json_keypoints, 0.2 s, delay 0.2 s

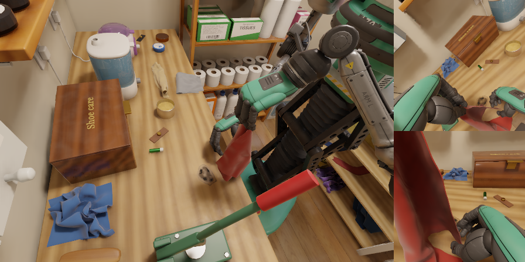R 403 51 60, 11 60 -79, 99 -17 0, 15, tips 15 33 124, 21 63 125, 4 64 125, -13 64 122, -28 66 109. L 404 88 270, -6 1 -100, -98 17 7, 0, tips 14 -42 125, 22 -51 126, 5 -50 126, -13 -47 122, -27 -48 109. Base. Camera 647 362 614, -24 -58 -78, -96 27 10
{"right": {"points": [390.2, -21.1, 155.1, 385.4, 54.3, 60.2, 420.3, 48.2, 60.2], "thumb": [15.2, 32.9, 123.8], "index": [20.8, 63.0, 125.1], "middle": [4.0, 63.7, 125.1], "ring": [-12.7, 63.9, 121.8], "little": [-27.6, 66.1, 109.2]}, "left": {"points": [411.4, 86.3, 389.6, 393.8, 89.6, 270.6, 413.5, 86.2, 269.2], "thumb": [14.1, -41.7, 124.6], "index": [21.8, -50.5, 125.7], "middle": [5.0, -49.7, 126.0], "ring": [-12.6, -47.0, 121.7], "little": [-27.1, -48.4, 109.5]}, "base": [0.0, 0.0, 0.000]}

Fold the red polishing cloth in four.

{"right": {"points": [390.1, -21.2, 155.1, 392.0, 53.1, 60.2, 413.6, 49.3, 60.2], "thumb": [16.6, 46.4, 119.5], "index": [20.8, 55.7, 123.1], "middle": [3.9, 60.1, 123.9], "ring": [-12.7, 59.8, 121.8], "little": [-27.6, 61.5, 109.2]}, "left": {"points": [411.3, 86.1, 389.7, 393.7, 89.4, 270.7, 413.4, 86.1, 269.3], "thumb": [18.1, -70.9, 110.3], "index": [18.8, -32.2, 117.3], "middle": [5.1, -40.8, 121.2]}}
